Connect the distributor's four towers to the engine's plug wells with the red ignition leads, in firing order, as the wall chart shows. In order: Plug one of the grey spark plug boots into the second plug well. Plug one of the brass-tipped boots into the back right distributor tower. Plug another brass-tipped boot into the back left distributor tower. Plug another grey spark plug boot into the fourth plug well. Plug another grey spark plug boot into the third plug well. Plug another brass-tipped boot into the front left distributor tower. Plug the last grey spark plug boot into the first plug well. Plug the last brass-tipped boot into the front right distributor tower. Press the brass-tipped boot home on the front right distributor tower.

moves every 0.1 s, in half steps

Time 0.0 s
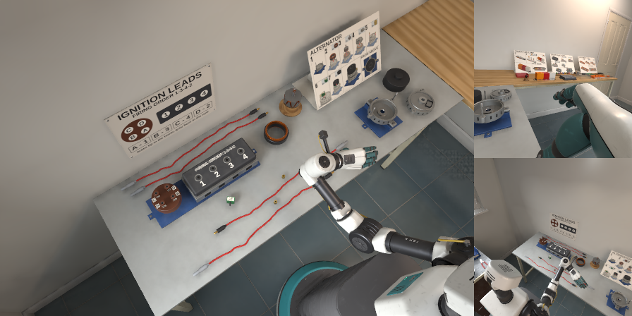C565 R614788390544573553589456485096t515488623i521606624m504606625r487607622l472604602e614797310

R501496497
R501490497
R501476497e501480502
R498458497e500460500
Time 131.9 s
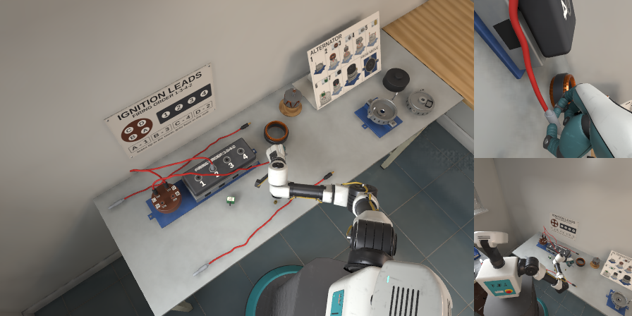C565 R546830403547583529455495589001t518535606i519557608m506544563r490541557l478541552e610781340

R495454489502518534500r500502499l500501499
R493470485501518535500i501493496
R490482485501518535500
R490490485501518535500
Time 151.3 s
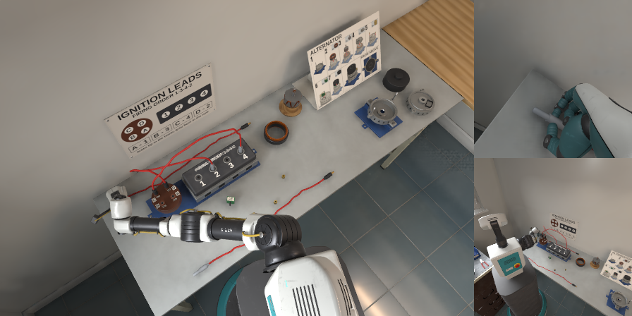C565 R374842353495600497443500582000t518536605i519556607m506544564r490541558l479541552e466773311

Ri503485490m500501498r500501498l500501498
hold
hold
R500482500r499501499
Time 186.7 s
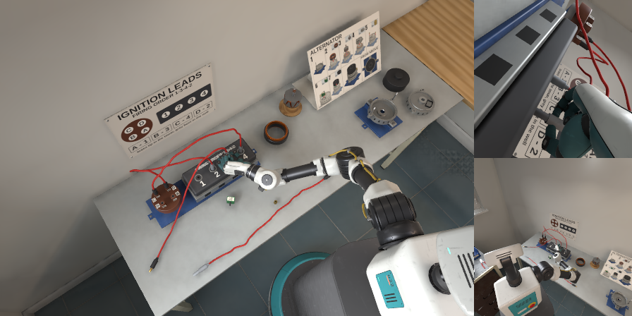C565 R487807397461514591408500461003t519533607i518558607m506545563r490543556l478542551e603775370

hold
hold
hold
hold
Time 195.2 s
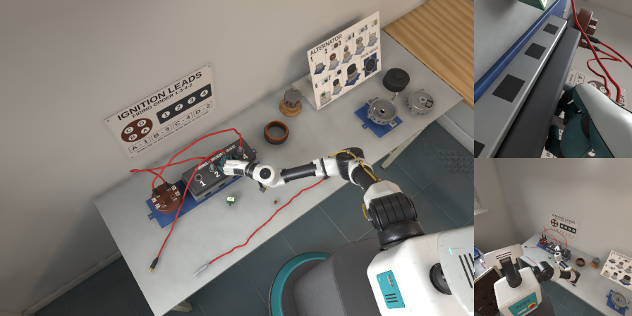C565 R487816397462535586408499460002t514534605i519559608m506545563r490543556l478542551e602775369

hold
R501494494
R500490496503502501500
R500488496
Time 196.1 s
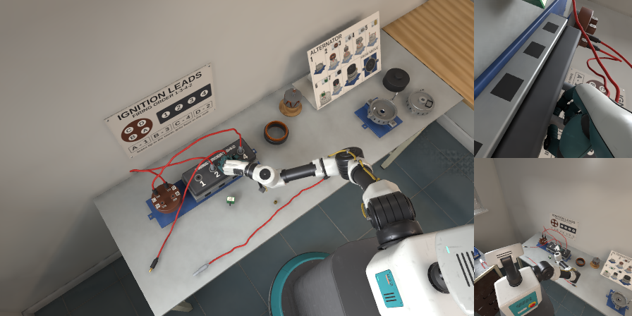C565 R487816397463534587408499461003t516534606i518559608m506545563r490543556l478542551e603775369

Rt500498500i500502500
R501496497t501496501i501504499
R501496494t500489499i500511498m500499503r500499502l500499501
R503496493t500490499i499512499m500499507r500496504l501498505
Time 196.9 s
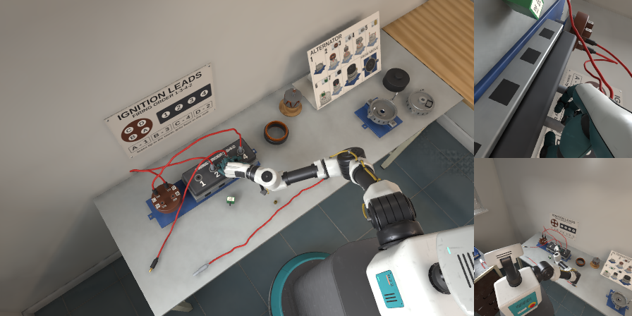C565 R489814393463534586408499461019t516523606i517571608m506543572r490541561l478539556e604775369

R511486472m500501502r500501503
Rr500500502
R501498497l500500501
Rr500499501
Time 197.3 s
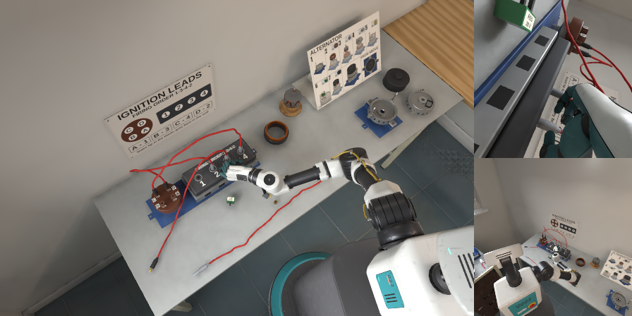C565 R490813390463534586408499461018t517524607i517570608m506544574r490541565l479539559e606775369

Rr500499501
hold
R500494496
R502480485495506503500
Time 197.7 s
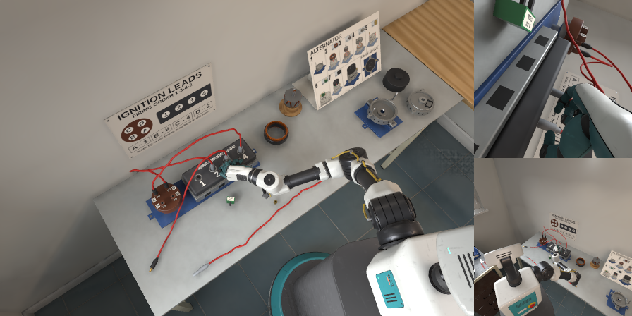C565 R490812389463534587408499461018t517524607i517570608m506544574r490540566l478539559e606775369

R504468476487512506500
R503464475479516508500
R500470481476520508500
R497476488474522507500
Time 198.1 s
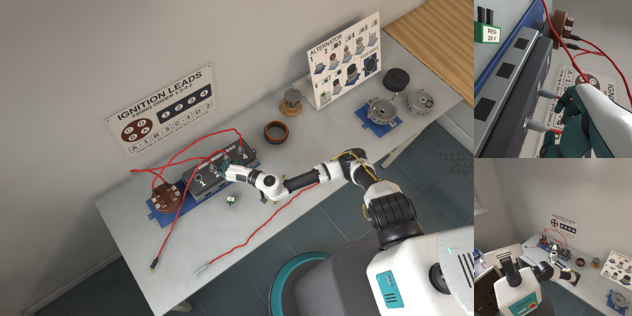C565 R491807386471544585404490473018t517524607i517570608m506544574r490540566l478539559e605776369

R495480489471524506500
R495482489471522506500
R495484489471522506500
R497488488472522504500
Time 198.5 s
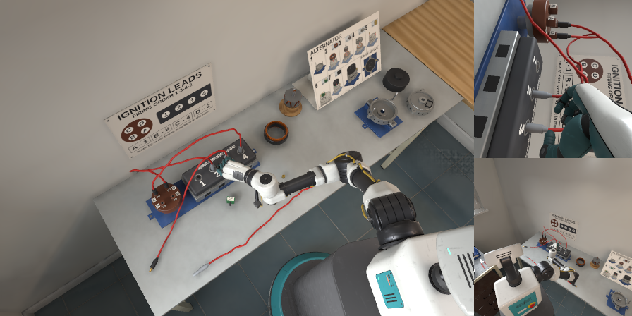C565 R491805384481560578402482490018t517524607i517570608m506544574r490540566l478539559e601777367

R495490484470522505500
R495492482469520503500
R497492481471518502500
R497492481472516501500
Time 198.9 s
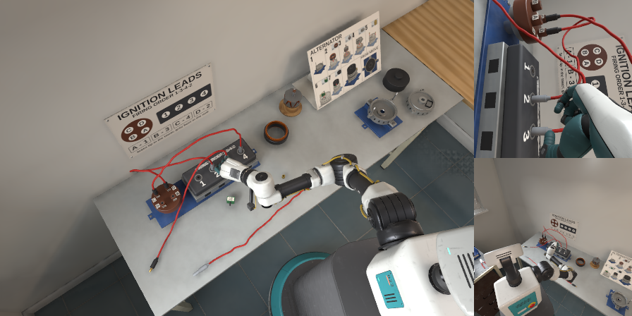C565 R490804380490574566402480507018t517524607i517570608m506544574r490540566l478539559e597779365

R497494481477514501500
R496494486486510500500
hold
hold
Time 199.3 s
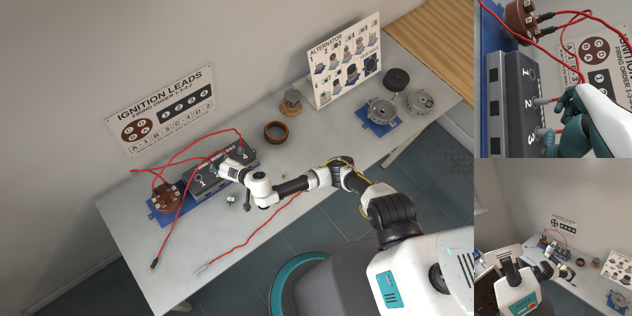C565 R490804378493580560403481515018t517524607i517570608m506544574r490540566l478539559e594780364

R502498499
hold
B502502500
B508509502
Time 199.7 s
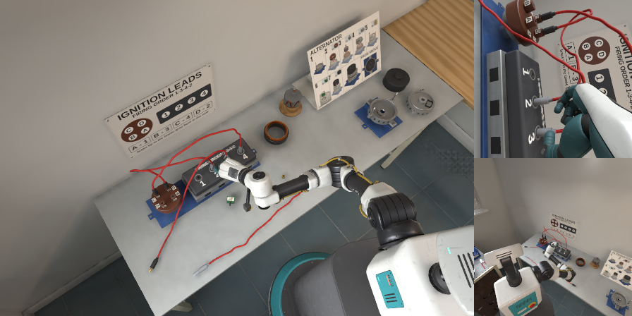C565 R490804378493580560403480515018t517524607i517570608m506544574r490540566l478539559e594780364

B517519503
R495496489500500500500 B525529505
B532538506
B538545508
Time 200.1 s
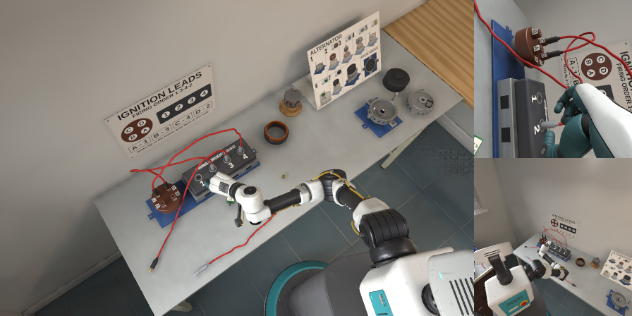C565 R480804360492580559403480513018t517524607i517570608m506544574r490540566l478539559e585781350

B542548508
B543549509
R499500503 B541548508
B539545508
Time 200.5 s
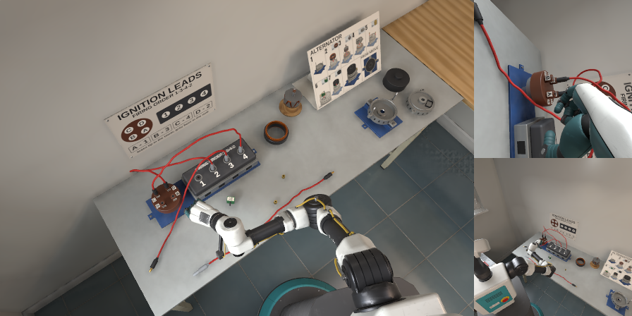C565 R464804333491580559403481511018t517524607i517570608m506544574r490540566l478539559e571780327

B534539507
B527531506
B519522504
B510511502
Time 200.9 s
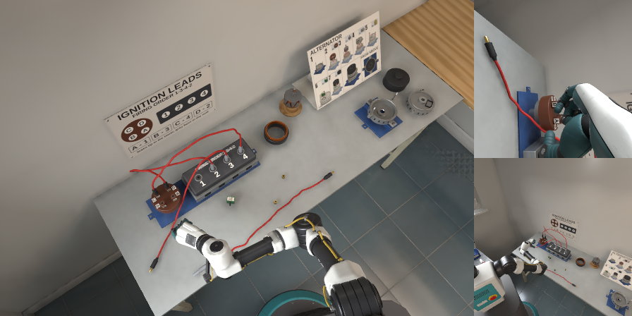C565 R455804317490580559402481509018t517524607i517570608m506544574r490540566l478539559e561779311

hold
hold
hold
hold
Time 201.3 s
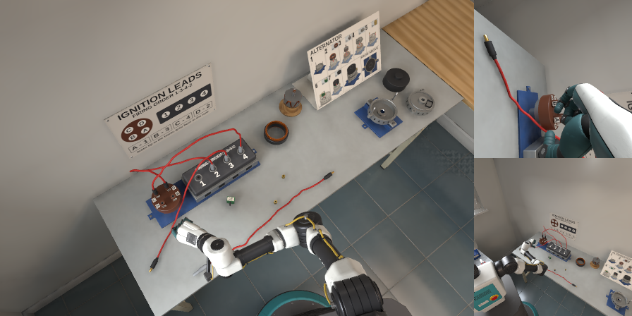C565 R455805319490580559402480509018t517524607i517570608m506544574r490540566l478539559e560779310

hold
hold
hold
hold
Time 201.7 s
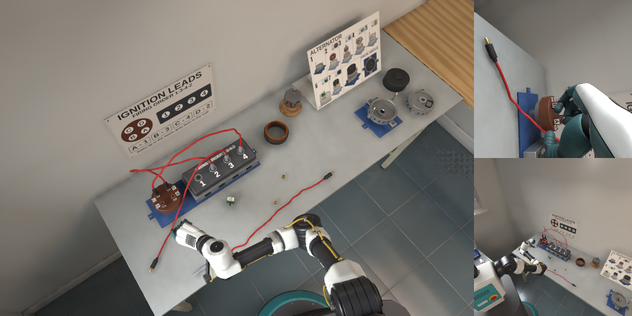C565 R455804317490580559402480509018t517524607i517570608m506544574r490540566l478539559e560780309

R498500501498500501500
R485508502491506501500
R468518501481512500500
R454526498471516499500
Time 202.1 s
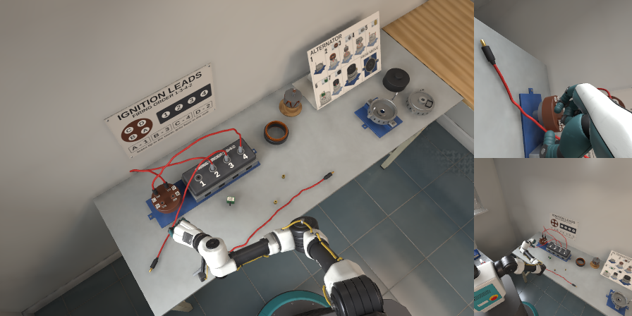C565 R451807318492585552403481516018t517524607i517570608m506544574r490540566l478539559e557781307

R447530495469516500500
R443532489467516500500
R443530481465514501500
R442528472463512502500
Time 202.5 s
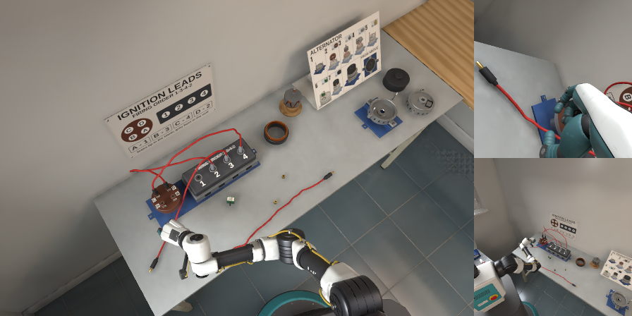C565 R440814315497595532405487530018t517524607i517570608m506544574r490540566l478539559e546784298

R444528467463512502500
R441526459463512502500
R440524450463510502500
R443524444466508502500
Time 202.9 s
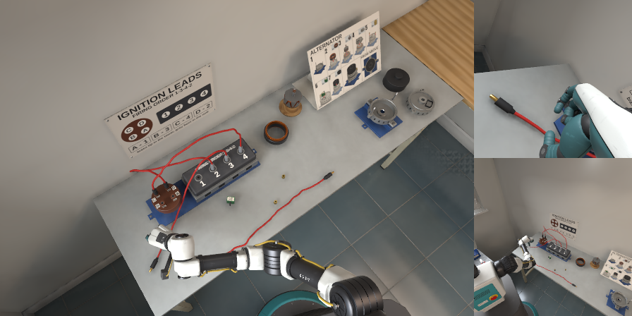C565 R428820306498600507408495539018t517524607i517570608m506544574r490540566l478539559e533784289

R448526440471506502500
R462528448478504502500
R474528459485502502500
R488518477
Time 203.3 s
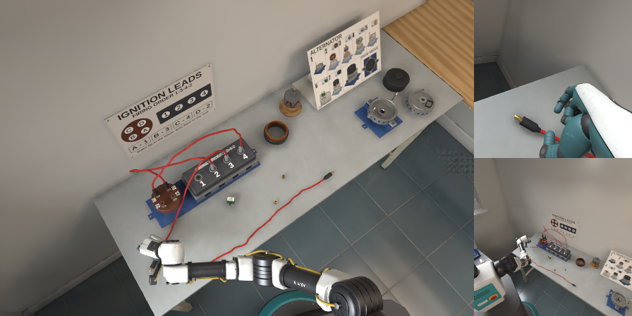C565 R421827296497600493409500542018t517524607i517570608m506544574r490540566l478539559e525783280

hold
hold
R504496500500500500500
hold
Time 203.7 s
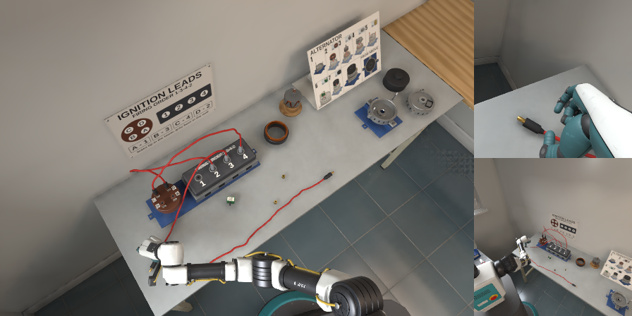C565 R420827296497600493409500542018t517524607i517570608m506544574r490540566l478539559e524782279

R501504494
R499520487
R496536479
R496544474
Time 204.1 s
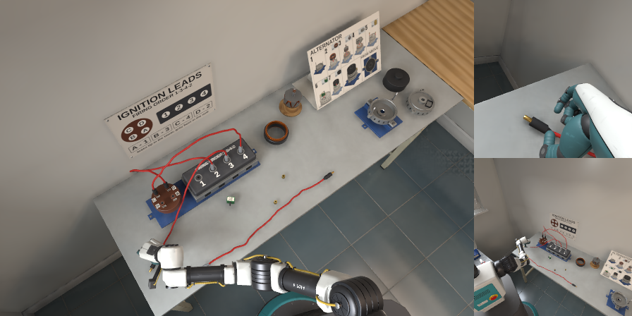C565 R420832293497600493409500542018t517524607i517570608m506544574r490540566l478539559e524783276

R496544479
R499538487
R501532494
R501524497
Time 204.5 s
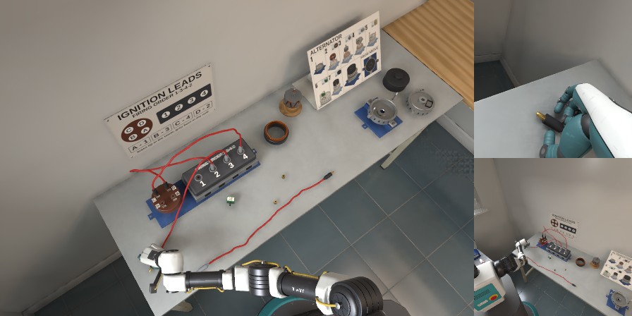C565 R419840291497600493409500542018t517524607i517570608m506544574r490540566l478539559e522783272

R502514499
hold
hold
Rt500505500i500495500
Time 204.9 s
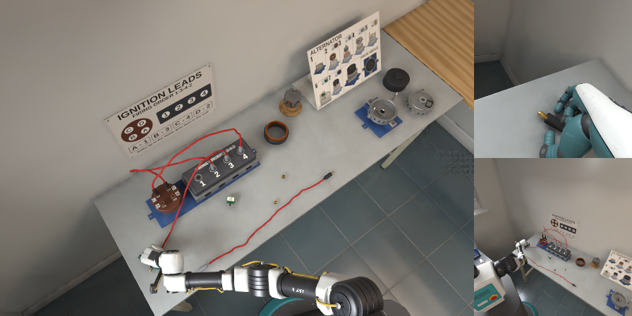C565 R419842291497600493409500542018t517524606i517570608m506544574r490540566l478539559e521783271

R503498498
hold
Ri501495500
Ri501495500
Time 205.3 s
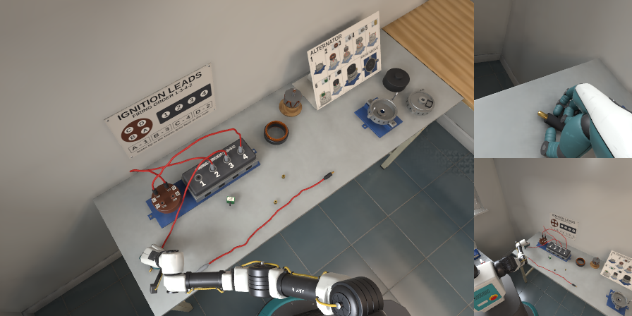C565 R419842291497600493409500542010t517528606i518564608m506544574r490540566l478539559e521783271

Rt501502500
Rt500503500i500495500
Rt500504500i500495500
Rt500504500i500498500
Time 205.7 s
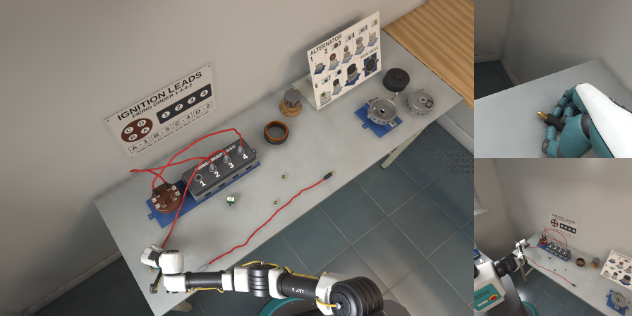C565 R419842291497600493409500542006t517531607i518559608m506544574r490540566l478539559e521783271

Rt500501499i500498499
Rt501508496i502492495m500500498r500500498l500501498
Rt502514492i503485491m500500497r500500497l501500497
Rt502517491i503484490m500500497l501501497
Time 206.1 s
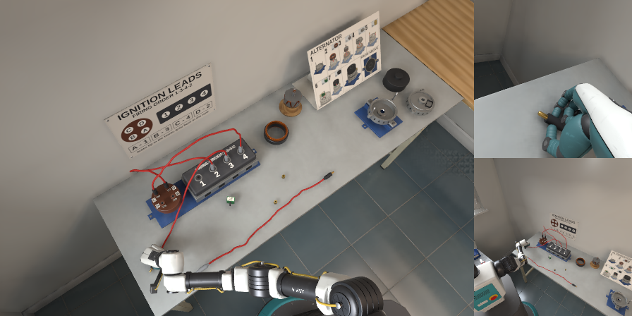C565 R419842291497600493409500542002t518533605i520557606m506544571r490540563l479539557e522783271

Rt502517491i503484491m500500497r500500497l501501497
Rt502517492i502485492m500500497r500500497
Rm500500497l500500498
Rm500500497r500500497l500500498
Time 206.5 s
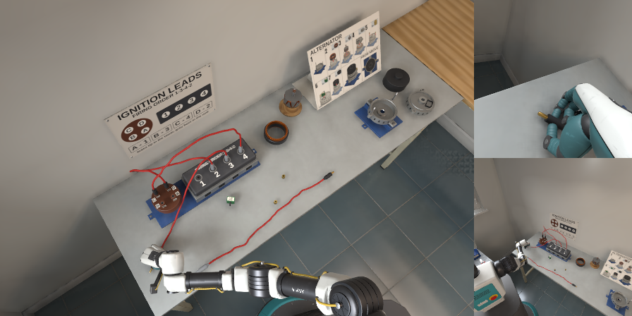C565 R419842291497600493409500542000t517535605i519555606m506544568r490540560l479540554e522783271

hold
Rt502516491m500500497r500501497l500501498
hold
R504496500
Rm500501498r500501499l500501499
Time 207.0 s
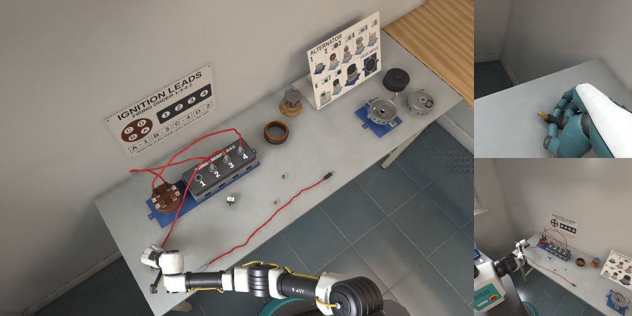C565 R419842291497600493409500542000t517535605i519556607m507544564r490541557l478541552e522783272

hold
hold
R501480502t503516491r499501499l500500499
R500462504503500501500
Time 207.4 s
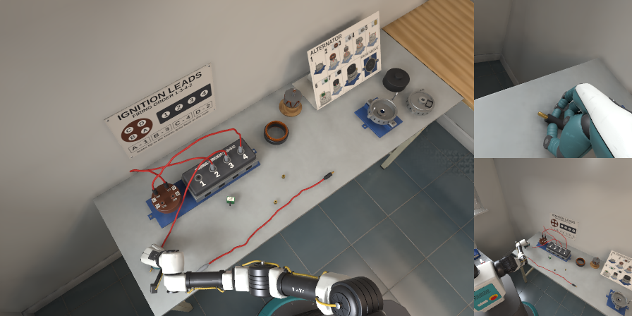C565 R419840292497600493409500542000t517535605i519556607m506545563r490542556l478542551e522783272

R501438513507498500500
R508428524514496500500
R512424542524494501500
R515434554532492501500
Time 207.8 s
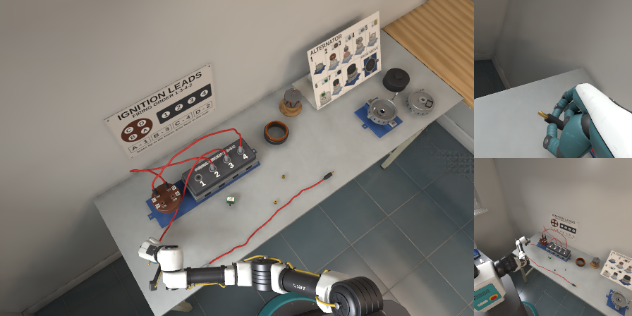C565 R420827298496600505408495539000t518535605i519556607m506545563r490542556l478542551e524783276

R518446562538490500500
R518458562539490499500
R517468560539490499500
R516472556539490499500
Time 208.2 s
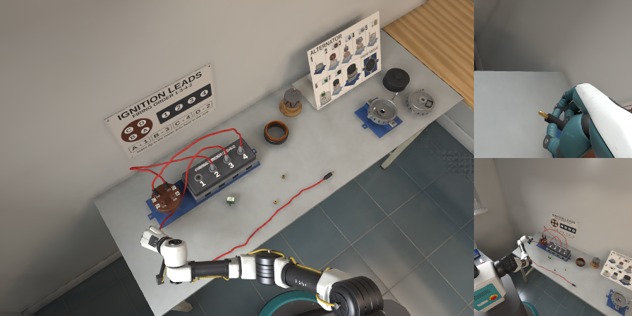C565 R423820311496595530406486530000t518535605i519556607m506545563r490542556l478542551e527784281

R515472554541488498500
R516470551541488498500
R515470547541488498500
R514468545540490496500
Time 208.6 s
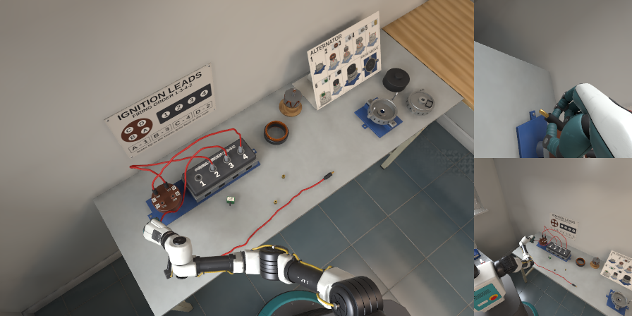C565 R425815322494584554403482518000t519535605i519556607m506545563r490542556l478542551e531784285

R514466541540490496500
R513464539539490494500
R512464535541488493500
R511460533541488493500
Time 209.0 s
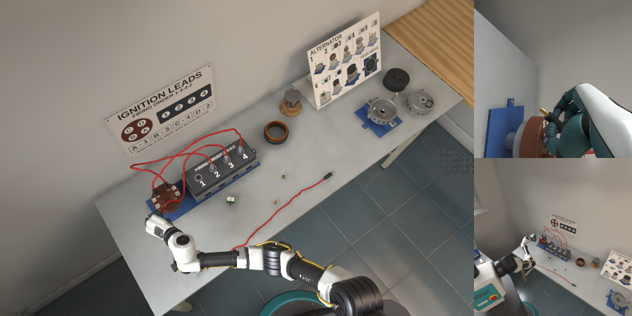C565 R427808331493567574402483506000t519535605i519556607m506545563r490542556l478542551e534784288

R514462529541488493500
R512462526539490494500
R511464521538490493500
R508464521540490492500
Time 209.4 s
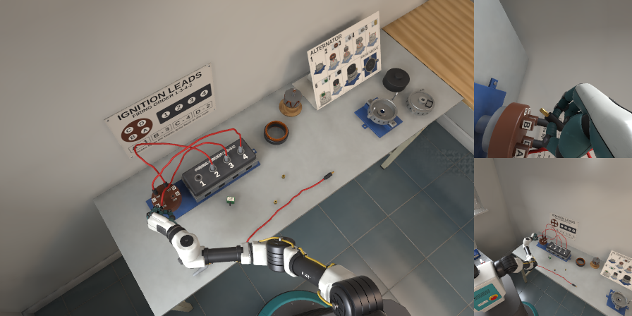C565 R429800336489546588401487495000t519535605i519556607m506545563r490542556l478542551e537784292

R507466522540490492500
R503472524540490492500
R499482529538490493500
R495496534535492492500
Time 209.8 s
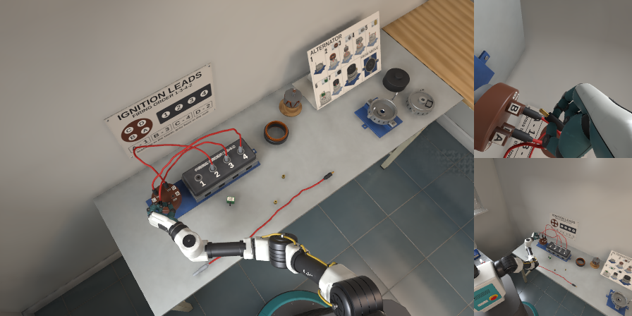C565 R429795342485522596401496486000t519535605i519556607m506545563r490542556l478542551e539783295

R492518536525494494500
R491530534514494496500t500515492i503485490r500501500
R495524522505496497500
hold
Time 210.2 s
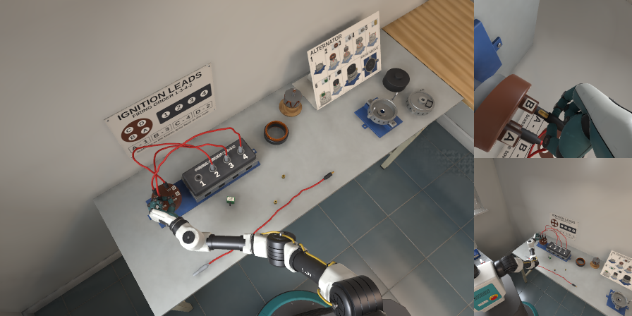C565 R427800348483514598401500483001t518535605i519556607m506545563r490543556l478542551e537782295

R502496499
hold
hold
hold
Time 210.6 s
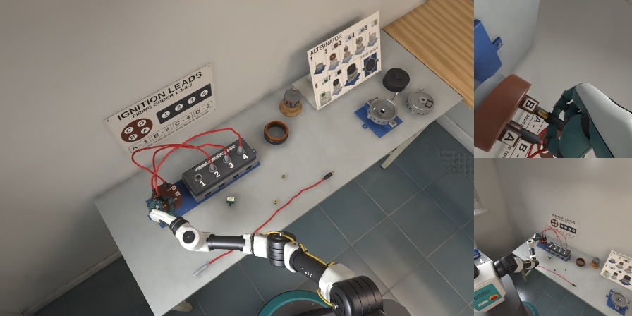C565 R427800348483514597402500483002t518534606i519558608m506545563r490543556l478542551e537782295

hold
R499500498
R496506498i503482488
R496508498
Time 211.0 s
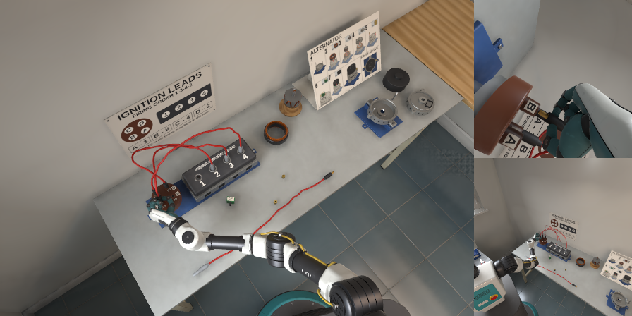C565 R427801348483514597402500483003t518534606i519558608m506545563r490543556l478542551e536782295

R499506498
hold
R503498498
R506496501
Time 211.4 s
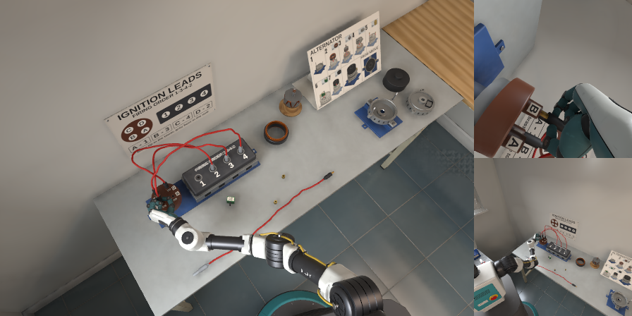C565 R426802348483515597402500483003t517533606i519558608m506545563r490543556l478542551e536782294

hold
R500496500
R495496496
R498496494
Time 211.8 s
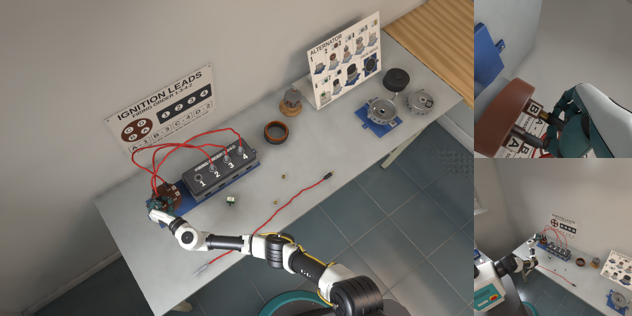C565 R426802348483515597402500483003t517533606i519558608m506545563r490543556l478542551e536782294

R505496492
R507498496
R504498500
R503498501
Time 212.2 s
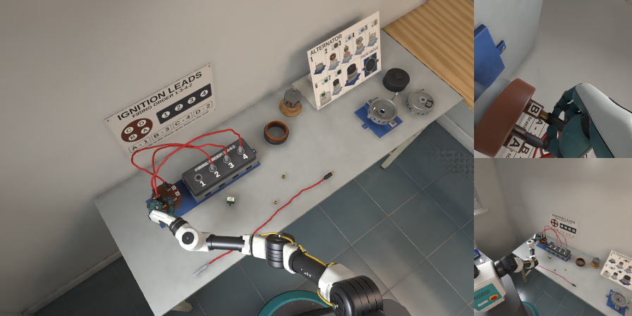C565 R427802348483515597402500483003t517533606i519558608m506545563r490543556l478542551e536782294

R502498496
R503500493
R504500491
hold
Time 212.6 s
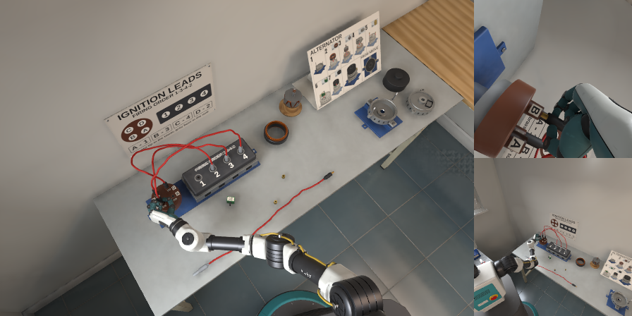C565 R427803347483514597402500483003t517533606i519558608m506545563r490543556l478542551e536782294

hold
hold
hold
hold
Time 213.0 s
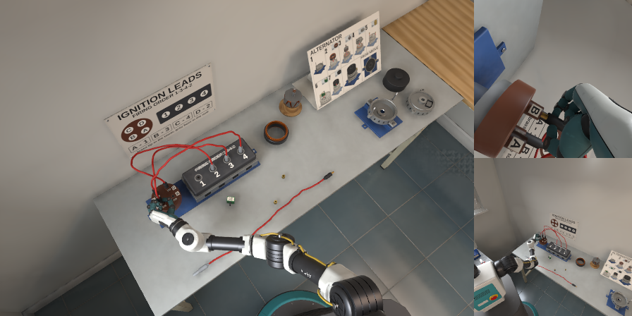C565 R427803347483514597402500483003t517533606i519558608m506545563r490543556l478542551e536782294

hold
R503508498
R503520498t503519489i504481486
R503530498i504480486
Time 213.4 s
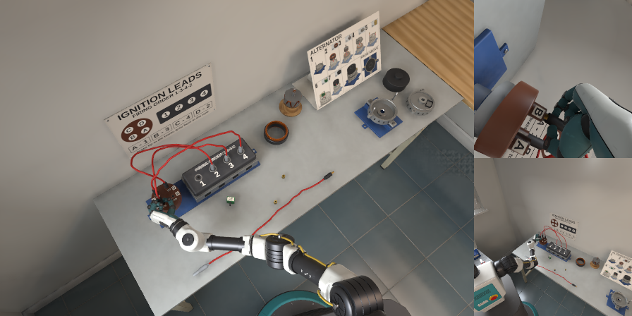C565 R427804347483514598401500483003t516534606i518558608m506545563r490543556l478542551e536782294

R503534498t504519489
R503540498
R503546501t505519488i504481487
R503542498
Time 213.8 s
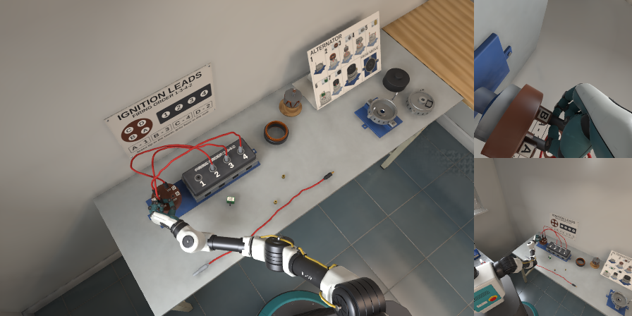C565 R427807347483513598402499483002t514534605i518558608m506545563r490543556l478542551e534782293

R504536495
hold
R502532496
R502524496
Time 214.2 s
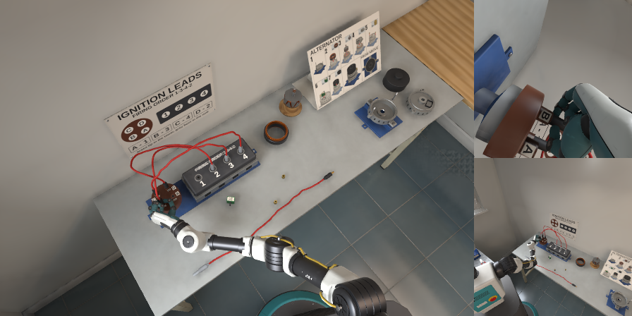C565 R427807347483514598402498483002t513534605i518558608m506545563r490543556l478542551e534782292

R502514496
R501508497
R502504496
R502502496
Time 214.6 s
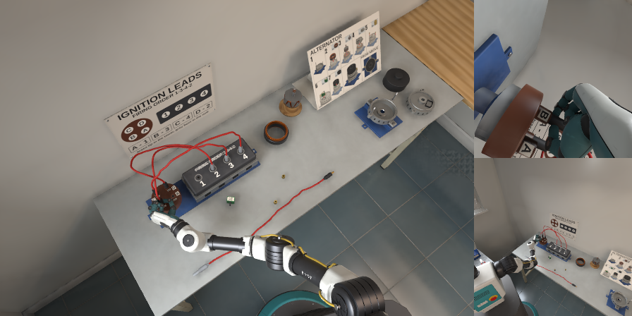C565 R427806347483515597402500482002t515534605i518558608m506545563r490543556l478542551e535782293

hold
hold
R501496497
R502490499503500498500
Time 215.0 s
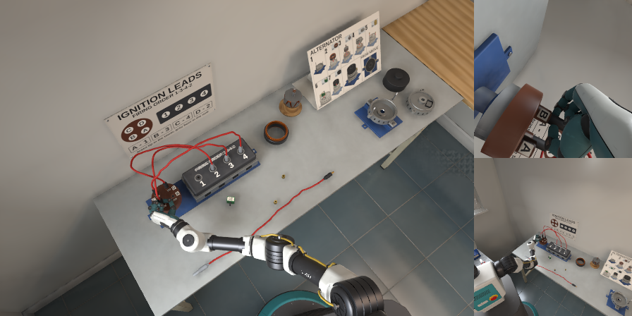C565 R427806347483515597402500483002t516534605i519558608m506545563r490543556l478542551e535783293

R502488499
hold
R501490497
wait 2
R501496497t501510495i502489494
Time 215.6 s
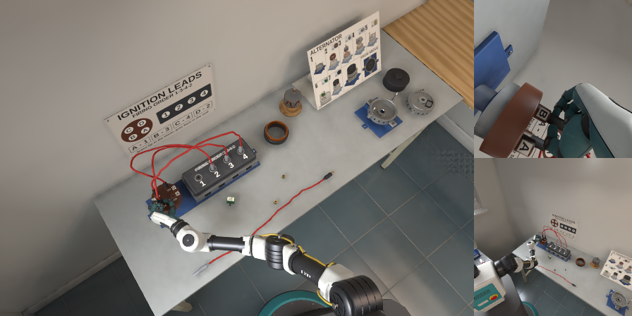C565 R427806347483513598402501483002t517534605i519558608m506545563r490543556l478542551e536783293

R502498499t499500500i500499500
Rt500498500i500502500
R502498499t500495501i499503499
R501496497t500489500i499510499m500499503r500499502l500499501
